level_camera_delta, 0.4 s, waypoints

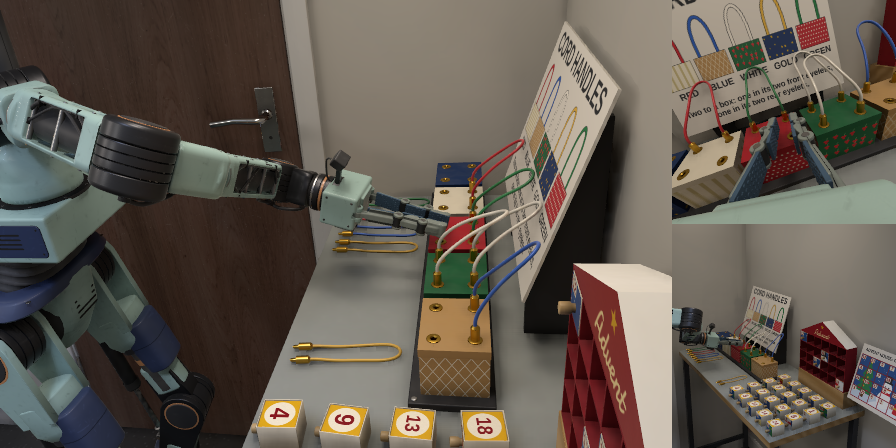R 112 466 886, 92 24 -31, -32 2 -95, 20. Base. Camera 584, -5 45 89, 99 11 0

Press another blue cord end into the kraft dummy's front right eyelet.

R437493550513493546500 B500500500
